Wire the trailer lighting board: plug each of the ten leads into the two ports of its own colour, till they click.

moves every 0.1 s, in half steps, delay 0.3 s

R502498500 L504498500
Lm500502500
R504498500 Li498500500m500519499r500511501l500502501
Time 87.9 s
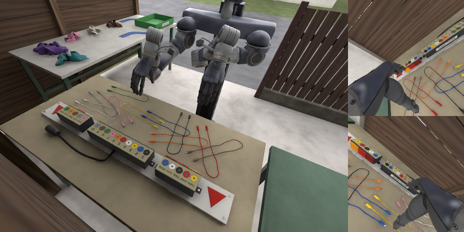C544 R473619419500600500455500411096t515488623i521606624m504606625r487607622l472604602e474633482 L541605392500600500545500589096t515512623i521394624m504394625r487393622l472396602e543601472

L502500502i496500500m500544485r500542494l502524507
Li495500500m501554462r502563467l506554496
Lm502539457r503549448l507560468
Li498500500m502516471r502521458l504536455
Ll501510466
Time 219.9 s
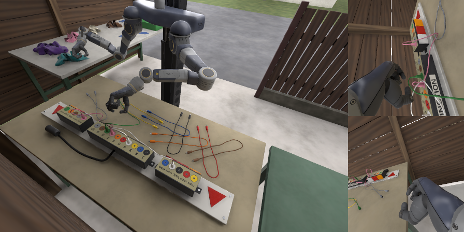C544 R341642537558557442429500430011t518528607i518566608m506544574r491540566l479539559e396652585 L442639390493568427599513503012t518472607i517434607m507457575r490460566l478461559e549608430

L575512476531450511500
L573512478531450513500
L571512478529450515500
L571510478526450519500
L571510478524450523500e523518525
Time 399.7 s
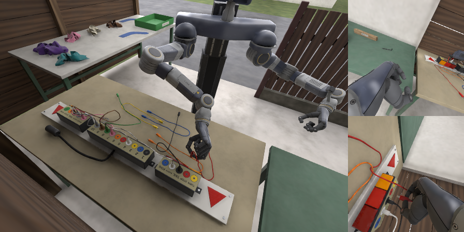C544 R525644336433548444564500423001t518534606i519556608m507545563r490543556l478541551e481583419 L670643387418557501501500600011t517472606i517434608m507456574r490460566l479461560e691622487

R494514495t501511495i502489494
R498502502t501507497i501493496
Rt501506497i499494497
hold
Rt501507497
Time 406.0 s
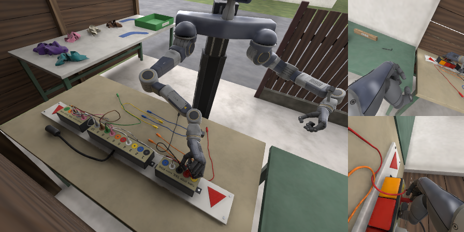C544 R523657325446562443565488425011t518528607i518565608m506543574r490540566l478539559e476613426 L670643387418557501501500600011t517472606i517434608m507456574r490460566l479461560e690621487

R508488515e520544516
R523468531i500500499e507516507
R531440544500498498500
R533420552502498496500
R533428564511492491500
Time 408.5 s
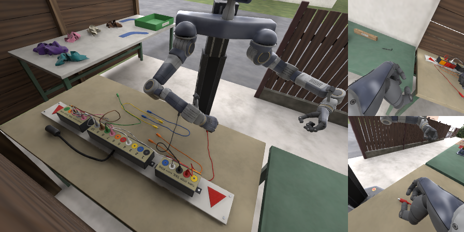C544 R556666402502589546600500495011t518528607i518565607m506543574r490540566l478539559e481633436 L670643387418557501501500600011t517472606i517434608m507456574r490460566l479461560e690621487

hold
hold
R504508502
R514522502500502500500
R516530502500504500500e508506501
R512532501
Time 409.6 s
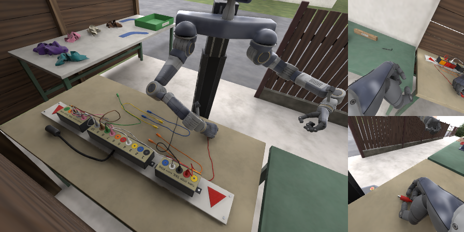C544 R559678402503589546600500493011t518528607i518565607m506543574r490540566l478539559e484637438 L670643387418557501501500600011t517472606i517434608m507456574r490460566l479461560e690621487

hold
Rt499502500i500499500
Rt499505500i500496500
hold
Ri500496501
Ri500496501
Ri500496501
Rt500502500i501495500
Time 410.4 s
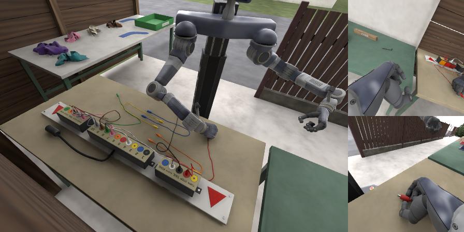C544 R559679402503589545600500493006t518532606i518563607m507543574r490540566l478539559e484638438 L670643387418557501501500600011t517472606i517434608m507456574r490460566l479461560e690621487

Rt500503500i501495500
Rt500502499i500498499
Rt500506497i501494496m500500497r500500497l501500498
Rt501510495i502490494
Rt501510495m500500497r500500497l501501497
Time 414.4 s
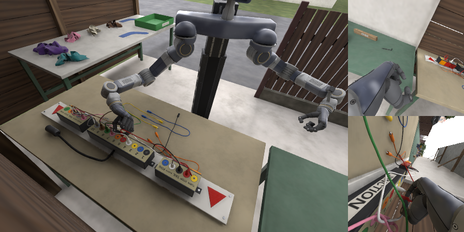C544 R449649365487545412599500485002t518535606i518557608m507545563r490543556l478542551e465640477 L669643387418557501501500600011t517472606i517434608m507456574r490460566l479461560e690621487

hold
R502500502
hold
R500500502
hold
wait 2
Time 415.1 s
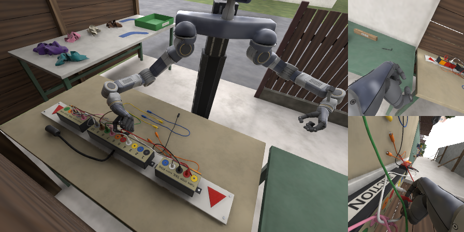C544 R450649365486545412599500484002t517535607i518557608m507545563r490543556l478542551e465640477 L669643387418557501501500600011t517472606i517434608m507456574r490460566l479461560e690621487

hold
R500504502496500498500
R500510502495500493500
R500514502493500491500
R500514502493500491500
R500510502
R500506500
R500506500
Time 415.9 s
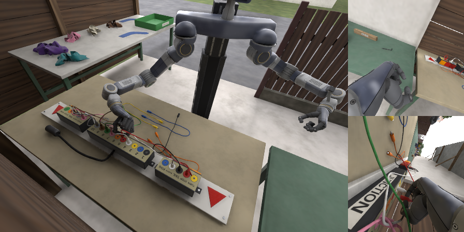C544 R450651365488543410599495484002t517535607i518557608m507545563r490543556l478542551e467642477 L669643387418557501501500600011t517472606i517434608m507456574r490460566l479461560e690621487

R500506502
R500508502
R500508502
R500508502512500497500
R500508504525498495500t501507497i501493496
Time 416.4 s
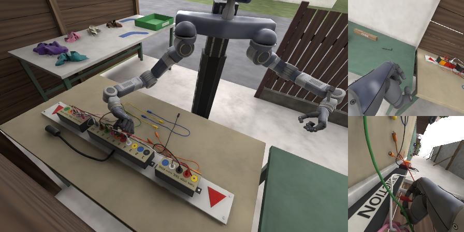C544 R450653365489542410599493485002t517535607i518557608m507545563r490543556l478542551e468643476 L669643387418557501501500600011t517472606i517434608m507456574r490460566l479461560e690621487

R500508502531498495500t502508496i502492495
R500508502531498495500t502509496i502490495e469462485
R500506502520498498500t503510495i502490495
Rt503512494i502488494
Ri502488493
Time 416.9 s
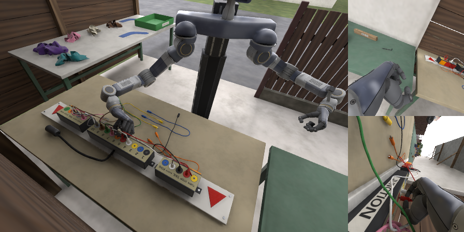C544 R450655365490554416598493484001t516535606i518557608m507545563r490543556l478542551e465639474 L670643387418557501501500600011t517472606i517434608m507456574r490460566l479461560e690621487

hold
R498506504500500498500t504515492i503485491
R497508506501500494500t505523485i505478484m500500501r500500501l501499501
R497510506501500492500t506528480i506475479
R497512506t506528479i506474478
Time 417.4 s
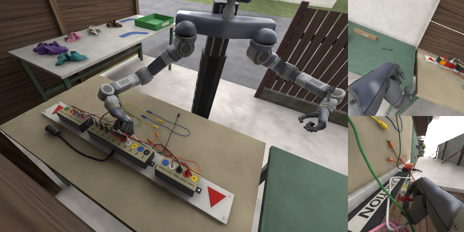C544 R450655365492561421599494484001t516535606i518557608m507545563r490543556l478542551e462636473 L670643387418557501501500600011t517472606i517434608m507456574r490460566l479461560e690621487

R497516506m500500499r500501499l500501499
R499520506
R499522506
R499524506
R499526506
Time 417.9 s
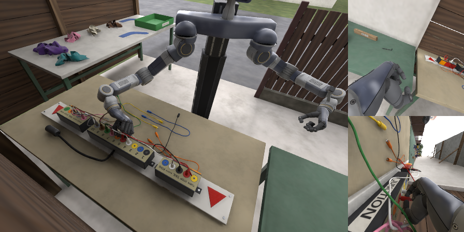C544 R449656366494561421598490484000t515536606i518558609m507545563r490543557l478541552e462636473 L670643387418557501501500600011t517472606i517434608m507456574r490460566l479461560e690621487

R499522506
hold
hold
hold
R502512504
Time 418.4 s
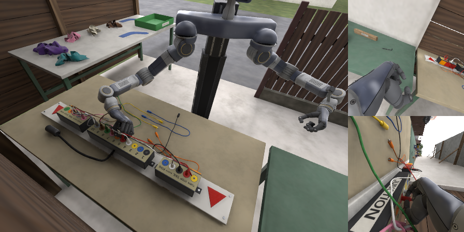C544 R449657366494560421598490484000t514537606i518558609m507545562r490543556l478542551e463637473 L670643387418557501501500600011t517472606i517434608m507456574r490460566l479461560e690621486

R502506504
R502500502
R502498502
Ri507472477
R502498504
hold
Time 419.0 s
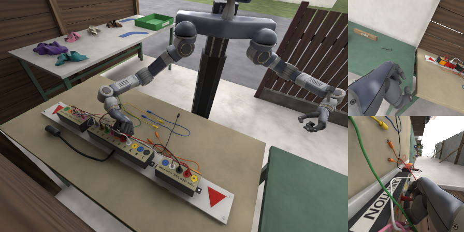C544 R449657366494561421598490484000t515537606i518558609m507545562r490543556l478542551e462636473 L669643387418557501501500600011t517472606i517434608m507456574r490460566l479461560e690621486

hold
hold
hold
hold
hold
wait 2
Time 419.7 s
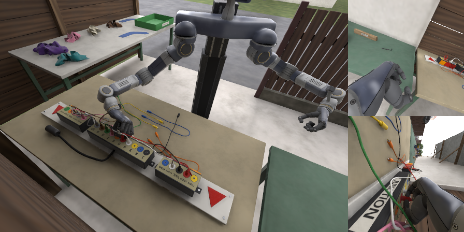C544 R449657366494561421598490484000t515537606i518558609m507545562r490543556l478542551e462636473 L669643387418557501501500600011t517472606i517434608m507456574r490460566l479461560e690621487

hold
hold
hold
hold
hold
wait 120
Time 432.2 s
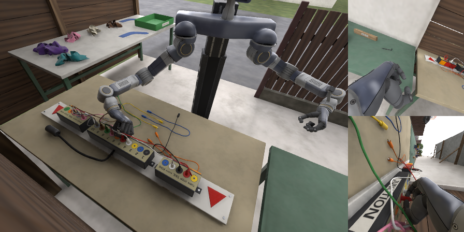C544 R449657366494561421598490484000t515537606i518558609m507545562r490543556l478542551e462636473 L669643387418557501501500600011t517472606i517434608m507456574r490460566l479461560e690621487

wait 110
Rt505520487i505479484m500499503r500499502l501499502
Rt503506496i501494494m500498507r500499504l500499503
Rt502493500i499506498m500500508r500496507l501498507
Rt502491501i499508499m500501506r500498508l500499504
Rt502491501i499508500m500501504r500499507
Rt501496501i500504501r500501505l500500502
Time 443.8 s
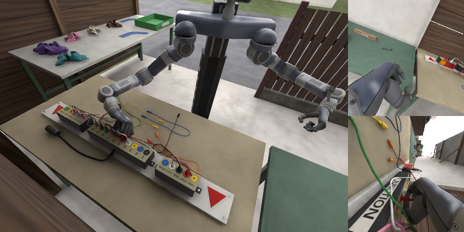C544 R449657365494561421598490484000t516536606i518558608m507543568r490542559l478541553e462636473 L669643387418557501501500600011t517472606i517434608m507456574r490460566l479461560e690621487

Ri500500501m500499503r500501503
R502496504t500501499i500499500 L498498498500502498500
R504480523l500499501 L494486477499508492500
R507460543 L491474455498514482500
R513438552502502500500r500500499e493498544 L485466438497524468500
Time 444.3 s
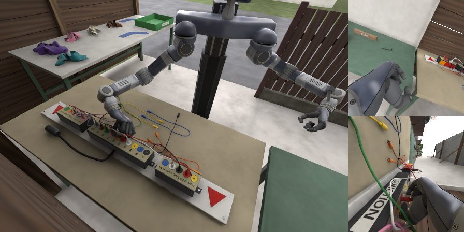C544 R450657366494561421598490484012t518528607i518566608m507544574r490540567l478540558e462636473 L669643387418557501501500600011t517472606i517434608m507456574r490460566l479461560e690621487

R517430550506506499500e489490543 L481462430494530459500
R514442540517514496500r500500498 L480460427491534457500
R511464529529524493500 L481462432488532459500e505434402
R510476523540532488500 L482466440489524469500e497446419
R510480523544536485500 L485472452492516479500e493458439
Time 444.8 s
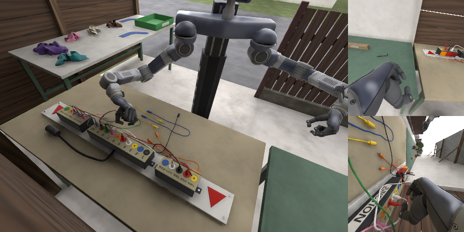C544 R453643377491564424598490480011t518528606i518565608m507543575r490541567l478539559e462636482 L667636372437577514521500598011t517472606i517434608m507456574r490460566l479461560e696610469

R507484525542538480500 L493484475495508489500
R505490525541538478500
R504492523541538474500 L502500502500500500500
R502494520539538472500 L502500502500500500500
R500498520536538468500e485470490 L500500502
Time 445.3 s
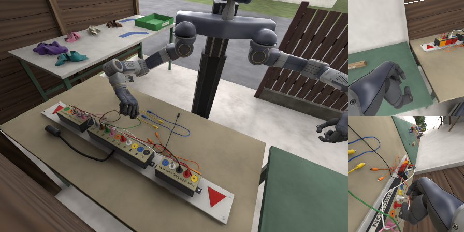C544 R454639384483589457585491448011t518528606i518565608m507543575r490541566l478539559e455628484 L664630360458589517538500593011t517472606i517434608m507456574r490460566l479461560e696597451

R500500520534538465500
R498500522532538463500
R498500522528538463500
R497502524524538460500
R497506526523538458500
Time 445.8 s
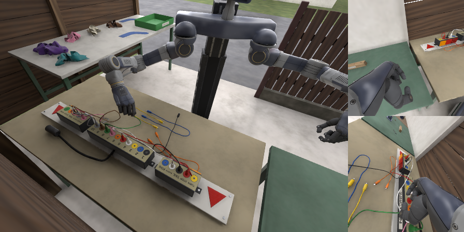C544 R455639391502600494559494419011t518528606i518565608m507543575r490541566l478539559e451620482 L664630360458589517538500592011t517472606i517434608m507456574r490460566l479461560e696597450

R495506526519538456500e508514521
R495508528515538455500
R497508530511538455500
R499510532507538454500
R498510534505536454500
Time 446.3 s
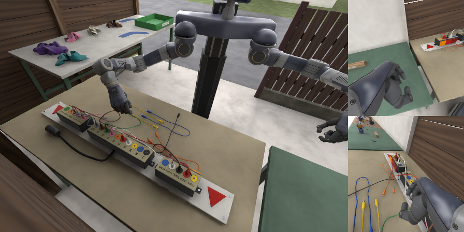C544 R456640398541591508524497403011t518528606i518565608m507543575r490541566l478539559e452622485 L664630360458589517538500593011t517472606i517434608m507456574r490460566l479461560e696597451

R498512538501536456500
R500510536498530462500
R501508530497522472500e537532532
R502504518500512486500
R501502508500504496500
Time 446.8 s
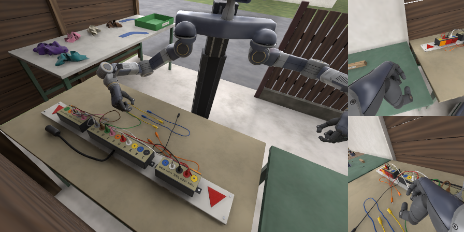C544 R457642406575565491488499401011t518528606i518565608m507543575r490541566l478539559e461634495 L664630360458589517538500593011t517472606i517434608m507456574r490460566l479461560e696597451

hold
hold
hold
hold
hold
L502498502
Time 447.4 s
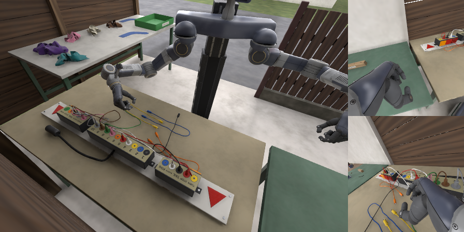C544 R457643409580557484481500402011t518528606i518565608m507543575r490541566l478539559e466639500 L664630360458589517538500593011t517472606i517434608m507456574r490460566l479461560e696597450

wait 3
B500498498
B499491493
B498482485
B497472477
B495463469
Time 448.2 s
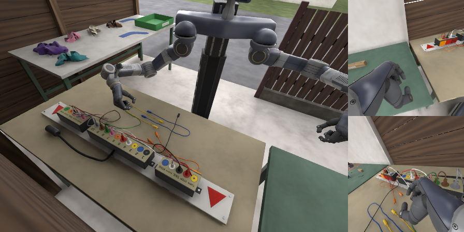C544 R456642410580558484480500402011t518528606i518565608m507543575r490541566l478539559e466639500 L663630360458589518538500592011t517472606i517434608m507456574r490460566l479461560e695597450

B494454462
B493447456
B492442452
R498500502 B491438448
B491435445
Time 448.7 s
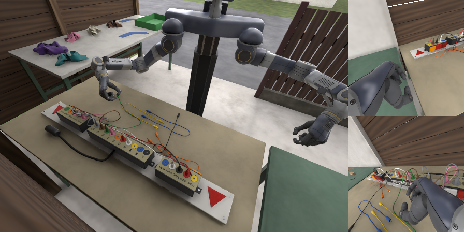C544 R429642428578558475470500405011t518528606i518565608m507543575r490541566l478539559e451639514 L629630355460589522548500587011t517472606i517434608m507456574r490460566l479461560e674597443

B490433444
B490433444
B490434444
B491436446
B491440449
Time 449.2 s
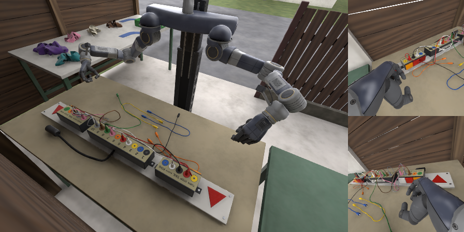C544 R383643469571557460451500413011t518528606i518565608m507543575r490541566l478539559e423639548 L565630357466589530565500576011t517472606i517434608m507456574r490460566l479461560e628597434

B492445454
B493451459
B495459465
B496467472
B497476480
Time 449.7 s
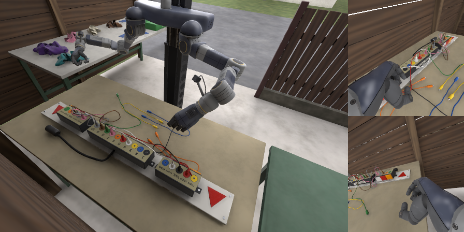C544 R349643516562557447435500424011t518528606i518565608m507543575r490541566l478539559e404639587 L506629372472589536579500562011t517472606i517434608m507456574r490460566l479461560e582597435

B499485488
hold
hold
hold
hold
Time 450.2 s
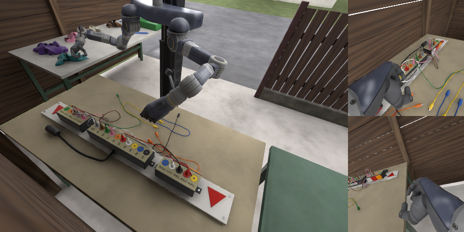C544 R338643538558557442429500429011t518528606i518565608m507543575r490541566l478539559e397639607 L482629381475589538583500555011t517472606i517434608m507456574r490460566l479461560e560597438

hold
hold
hold
hold
L502504500
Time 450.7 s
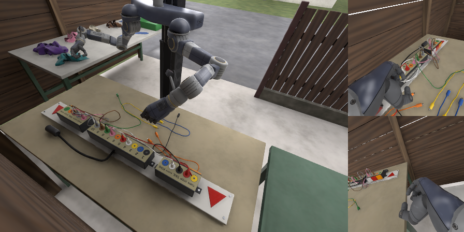C544 R339643537558557442429500429011t518528606i518565608m507543575r490541566l478539559e397639607 L483630380475589538583500555011t517472606i517434608m507456574r490460566l479461560e560597438

L502530502
L502562502
L502594502e495550508
L502614500e491554507
L502618500500502500500e485556506
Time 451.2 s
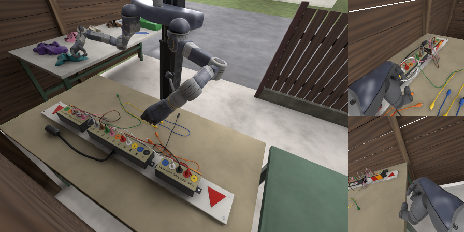C544 R339643537558557442429500429011t518528606i518565608m507543575r490541566l478539559e397639607 L483634381475589538583500555011t517472606i517434608m507456574r490460566l479461560e560599438

L502612502e481554506
L502588502e483542506
L500562502e487530507
L500532502e492516501
L502510502e498504500
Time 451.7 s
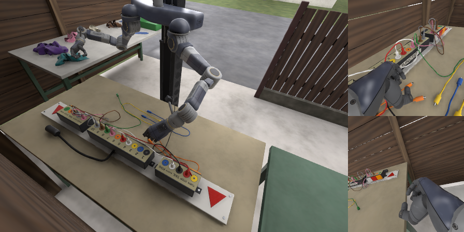C544 R339642537558558442429500429011t518528606i518565608m507543575r490541566l478539559e397639607 L483664381475589539584499555011t517472606i517434608m507456574r490460566l479461560e557613440

hold
hold
hold
hold
L500498500
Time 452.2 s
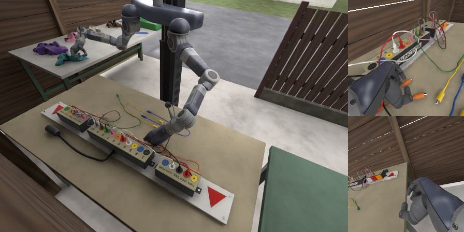C544 R339643537558557442429500429011t518528606i518565608m507543575r490541566l478539559e397639607 L483670381475589538584500555011t517472606i517434608m507456574r490460566l479461560e555617441

hold
L500498500
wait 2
L494512495500498500500
L487526491
L487532491500498500500
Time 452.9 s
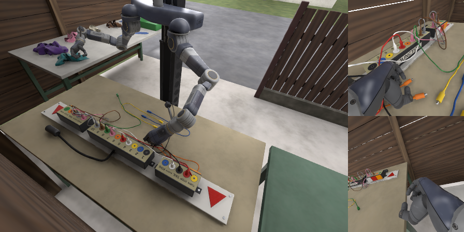C544 R339643537558557442429500429011t518528606i518565608m507543575r490541566l478539559e397639607 L483670380475589538584500555011t517472606i517434608m507456574r490460566l479461560e555617440

L493532493
L496526498498498502500
L500520500
hold
L500514498504500498500
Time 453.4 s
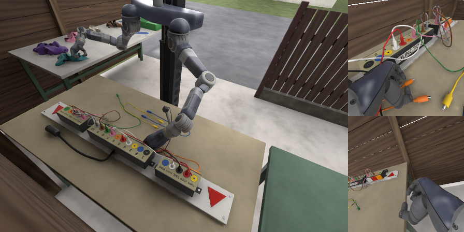C544 R338643537558557442429500429011t518528606i518565608m507543575r490541566l478539559e397639607 L481677378475589538583499556011t517472606i517434608m507456574r490460566l479461560e551620439

hold
Ll500499501
Lr500498502
Lt500496500i500504500r500499502
Lt500495500i500505500
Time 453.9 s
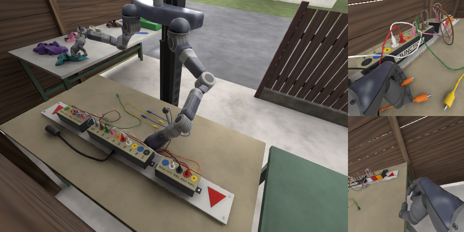C544 R339643537558557442429500429011t518528606i518565608m507543575r490541566l478539559e397639607 L481678378474590536582501557011t517472606i517434608m507456574r490461565l479461559e551622440

Li500505500r500499501
Li501505500
Lt500498500i501505500
Lt500498500i501505500
Lt500499499i500503499
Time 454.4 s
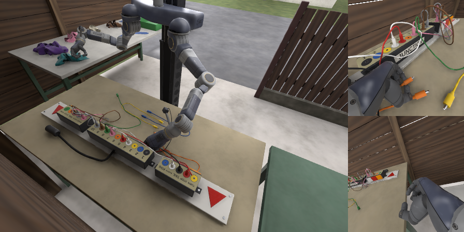C544 R339643537558557442429500429011t518528606i518565608m507543575r490541566l478539559e397639607 L481678379474590536582501557005t517468607i518439608m507456574r490461565l479461559e551622440

Lt501493496i501507496m500500498r500499499l500500498
Lt501488494i502511493m500500497r500500497
Lt501488494i502512493m500500497r500500497l500500497
Lm500500497r500500497l501499498
Lm500500497r500500497l501499498
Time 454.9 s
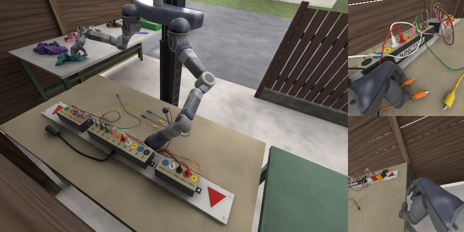C544 R339643537558557442429500429011t518528606i518565608m507543575r490541566l478539559e397639607 L481679378474590536582501557002t518467606i518443608m507456573r490460564l479461559e551622440

Lt502488494m500500497r500499497l500499498
Lm500500497l500500498
hold
Li495510494m500500497r500499499l500499498
hold
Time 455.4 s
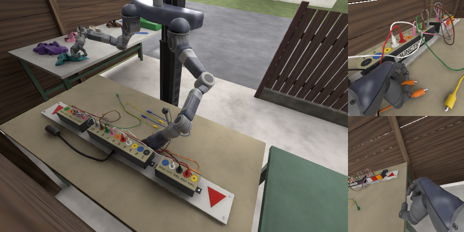C544 R338643537558557442429500429011t518528606i518565608m507543575r490541566l478539559e397639607 L480679378474589537582500557000t516466606i525445608m507456568r490461559l479460554e550621440

hold
Lm500499498r499499499l500499499
hold
hold
Lr500498499
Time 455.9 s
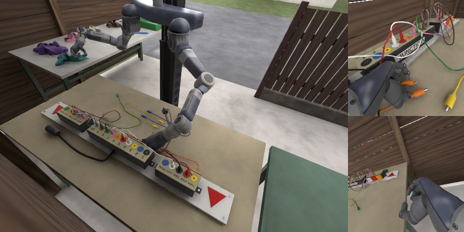C544 R338643537558557442429500429011t518528606i518565608m507543575r490541566l478539559e397639607 L480679378474589537582500557000t516465606i527445608m507456564r491459557l479459551e550621439

hold
hold
hold
hold
hold
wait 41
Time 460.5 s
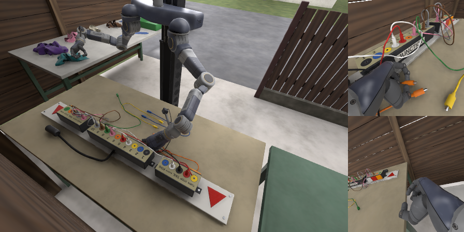C544 R338643537558557442429500429011t518528606i518565608m507543575r490541566l478539559e397639607 L480679378474589537582500557000t516465606i527445608m507455563r490457556l478458551e550621439

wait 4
L502476500
L502448500498500500500e518472498
L502432502490496495500e532460501
L501432506481492486500t504490495i494508496e541454509
L499432508470490477500t503493497i493505498e545440511
L495432508461486470500t503492496i496507496
L493436509458484465500t503490495i501510494
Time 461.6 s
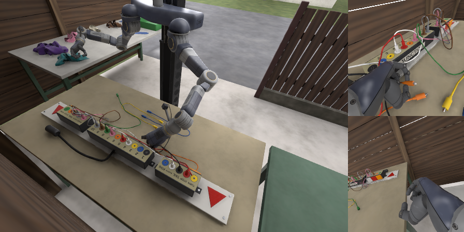C544 R338643537558558442429500429011t518528606i518565608m507543575r490541566l478539559e397639607 L480670378476591534582500558000t515465606i526446607m507455563r490457556l478458551e554616440

L489442511458484463500t502489494i502511493
L481448508460484463500t503488494i502512492
L475454505460484461500i502513492
L470460503460484459500
L464464500460484457500t502487493
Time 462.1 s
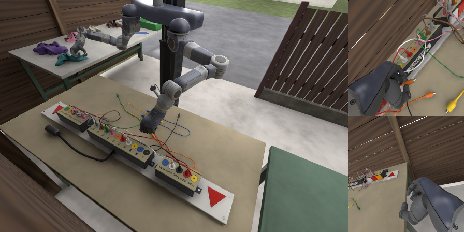C544 R339643537558557442429500429011t518528606i518565608m507543575r490541566l478539559e397639607 L480653378502600499574499568001t516465606i519444609m507455563r490457556l478458551e563594440

L456470497462482458500e383462443
L448478494465482456500e363468447
L440488494467482454500
L436498493467484454500
L436504493473486457500
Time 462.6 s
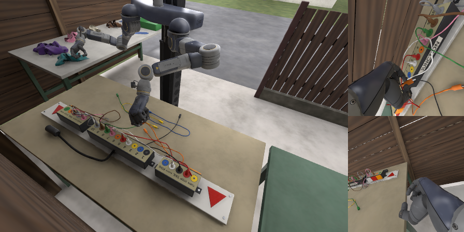C544 R339643537558557442429500429011t518528606i518565608m507543575r490541566l478539559e397639607 L472643377541585468562500578001t517465606i518444609m507455563r490457556l478458551e543578428

L439510491478488463500
L433518489484492476500t501489495i502511494
L429526484493496489500t501490495i502510494e402538517
L448534482t501489494i502511493e430532517
L472538483t502488494i502512493
